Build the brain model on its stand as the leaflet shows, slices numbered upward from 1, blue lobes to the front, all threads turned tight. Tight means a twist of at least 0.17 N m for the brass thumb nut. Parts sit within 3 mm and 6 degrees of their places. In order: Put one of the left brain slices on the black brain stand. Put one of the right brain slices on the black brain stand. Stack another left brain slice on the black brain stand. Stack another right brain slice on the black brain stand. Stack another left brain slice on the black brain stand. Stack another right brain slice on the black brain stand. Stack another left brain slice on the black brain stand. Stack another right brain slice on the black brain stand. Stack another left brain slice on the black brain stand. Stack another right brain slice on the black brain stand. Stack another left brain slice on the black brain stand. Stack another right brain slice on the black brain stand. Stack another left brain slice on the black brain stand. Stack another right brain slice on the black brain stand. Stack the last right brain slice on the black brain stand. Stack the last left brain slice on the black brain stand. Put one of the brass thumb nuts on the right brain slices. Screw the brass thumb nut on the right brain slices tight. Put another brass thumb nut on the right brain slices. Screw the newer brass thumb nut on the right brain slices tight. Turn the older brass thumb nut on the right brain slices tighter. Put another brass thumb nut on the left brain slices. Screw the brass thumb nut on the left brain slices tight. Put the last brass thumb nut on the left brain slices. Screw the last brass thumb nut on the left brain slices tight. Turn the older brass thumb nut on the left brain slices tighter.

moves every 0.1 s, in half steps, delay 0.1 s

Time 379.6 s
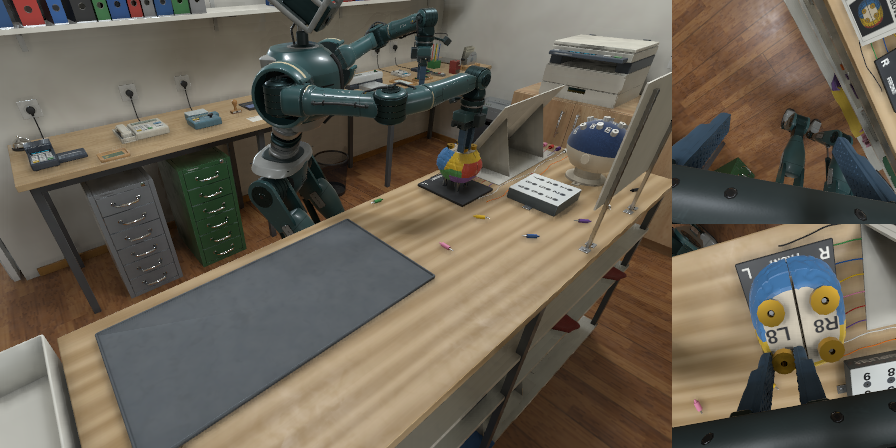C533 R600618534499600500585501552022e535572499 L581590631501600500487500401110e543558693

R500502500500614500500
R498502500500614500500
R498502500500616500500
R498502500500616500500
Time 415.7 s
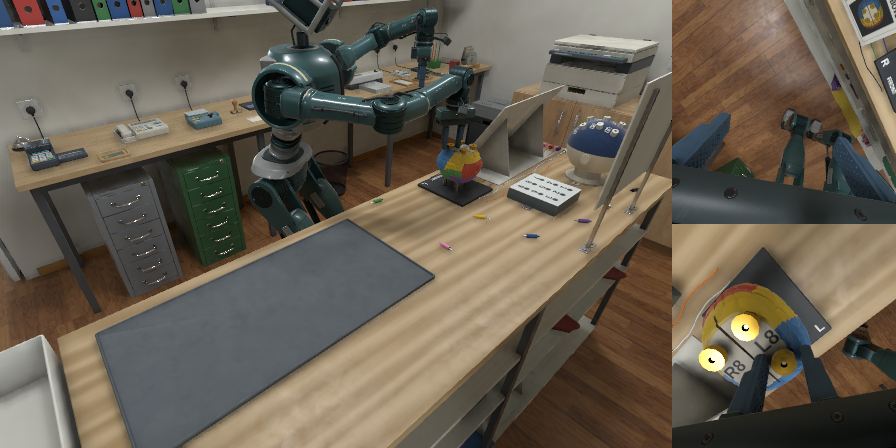C533 R593620544501600499401501485036e534577497 L581590631501600500487500401110e543559693

hold
R498492500
R496476502500502502500
R488462500
R468454497e491474474
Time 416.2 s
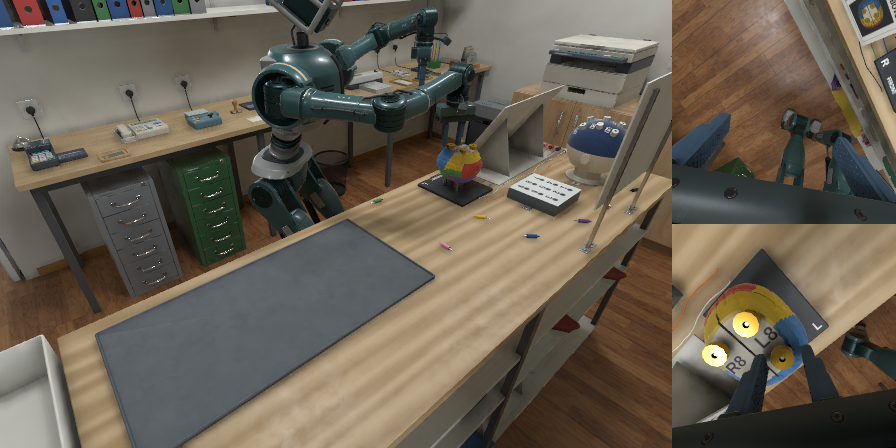C533 R592617544500600500401500486036e535576498 L581590631501600500487500401110e543559693

R446452491e481464454
R430456488e472458443
R422462486e468456443
R424466486e467452449
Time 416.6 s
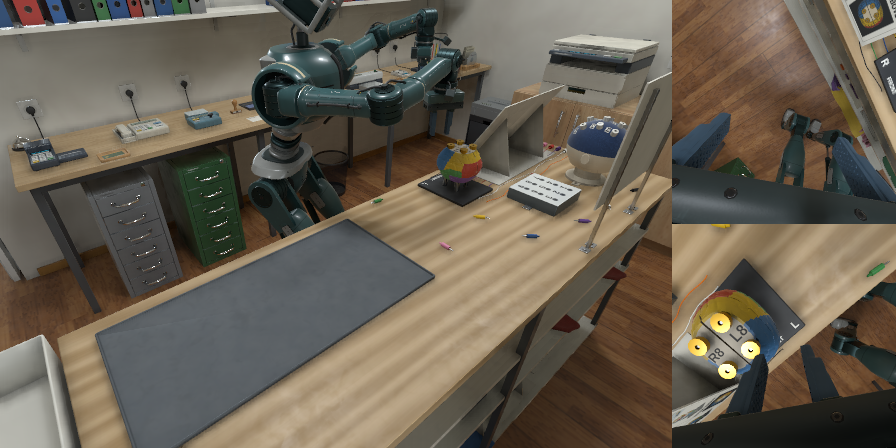C533 R579607542501600499401501486036e531569489 L581590631501600500487500401110e543558693

R434472488e471462461
R450478491
R466486495502500502500
R484494498
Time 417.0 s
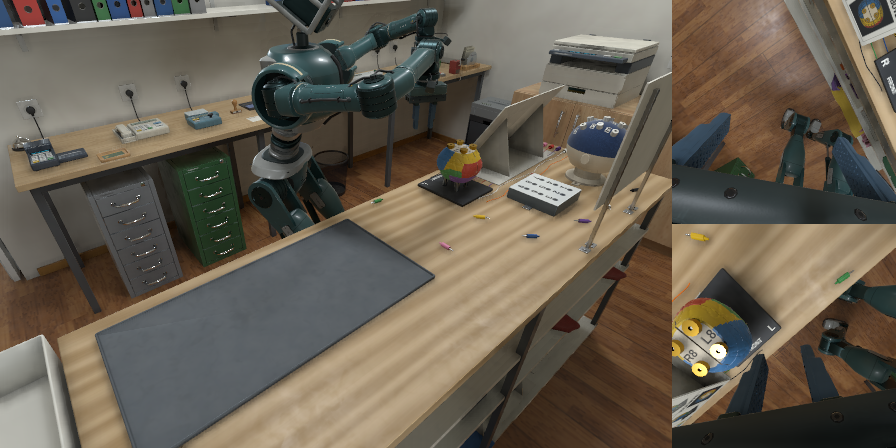C533 R566601540501600500401501486036e525561480 L581590631501600500487500401110e543559693

hold
R500500500
hold
hold
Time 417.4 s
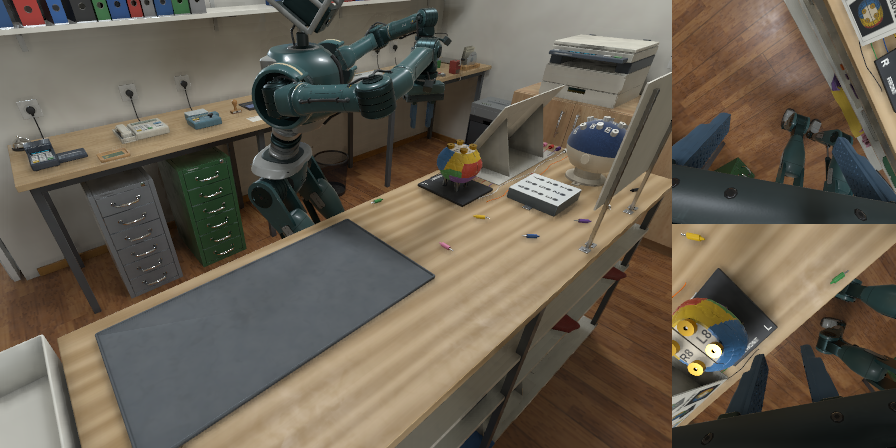C533 R565600540501600500401501486036e524561479 L581590631501600500487500401110e543559693

hold
hold
hold
hold
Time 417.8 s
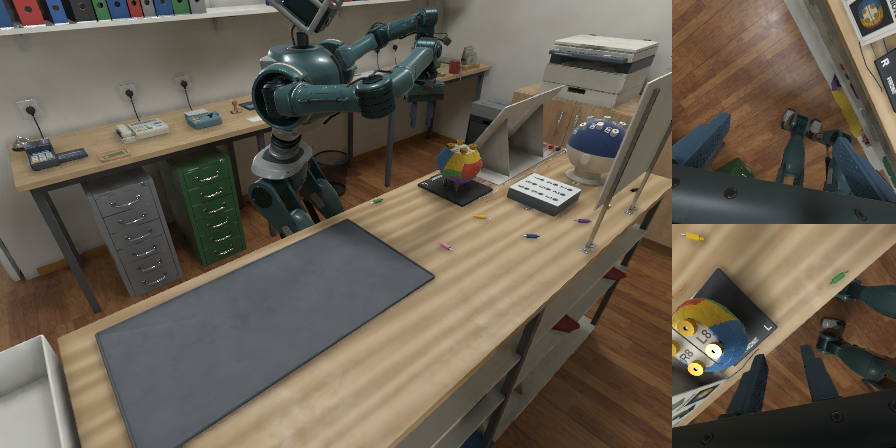C533 R565600540501600500401501486036e524561479 L581590631501600500487500401110e543559693

done
